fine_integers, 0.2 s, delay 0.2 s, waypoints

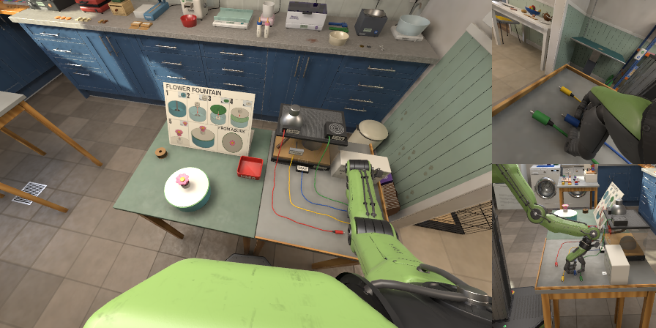R 395 -425 -5, 3 -22 -98, -100 -2 -3, 10, tips 17 29 106, 18 65 107, 6 44 74, -10 40 66. Base. Camera 119 7 745, 54 5 -84, 10 -100 0
39532,-42531,-454,21356,-21038,2656,998,1730,2908,10640,1776,6452,10724,637,4360,7391,-996,4022,6600,0,0,0

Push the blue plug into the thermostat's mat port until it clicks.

39421,-42566,-702,21368,-20984,2516,193,1731,3356,10640,1784,5812,10765,633,4382,7314,-998,4022,6610,-1,0,1
